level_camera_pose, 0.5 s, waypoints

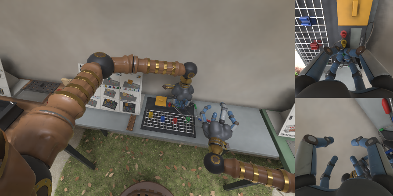R 381 593 406, 38 0 93, -93 1 38, 82, tips 0 -56 179, 45 0 179, 0 46 179, -45 0 179. L 209 702 535, 1 100 2, -57 -1 82, 6, tips 0 13 178, 13 0 178, 0 -13 179, -13 0 178. Base. Camera 769, 0 77 64, 100 0 0
R595648352538500593407501538082t500500500i500500500m500500500r500500500 L552675384501600502443499582006t500500500i500500500m500500500r500500500 B500500500

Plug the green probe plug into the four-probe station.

R595648352538500593407501538042t500526500i483500500m500482500r517500500 L552678384501600502443499582000t500484490i475499484m500525484r525499483
